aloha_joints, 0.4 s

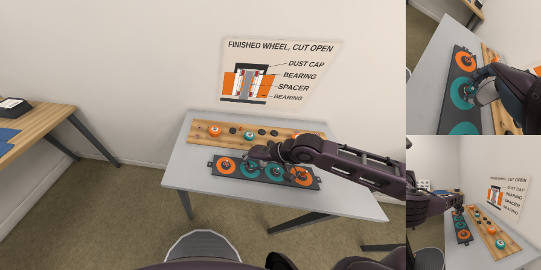R joints 68 78 -83 129 79 -45 -3, 382 -187 896, 0 0 -100, 57 82 0, 23, tips 13 21 104, 22 57 105, 5 58 105, -9 35 49, -18 34 45. Torso joints 643. Base. Camera 129 -2 1362, 66 1 -75, 1 -100 0
[1.179, 1.354, -1.454, 2.256, 1.371, -0.779, -0.061, 0.29, 0.013, 0.021, 0.104, 0.022, 0.057, 0.105, 0.005, 0.058, 0.105, -0.009, 0.035, 0.049, -0.018, 0.034, 0.045, 0.643, 0.000, 0.000, 0.000]

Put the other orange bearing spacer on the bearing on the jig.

[1.198, 1.359, -1.437, 2.268, 1.380, -0.803, -0.033, 0.29, 0.013, 0.021, 0.105, 0.020, 0.057, 0.105, 0.005, 0.057, 0.105, -0.009, 0.034, 0.053, -0.019, 0.033, 0.048, 0.643, 0.000, 0.000, 0.000]
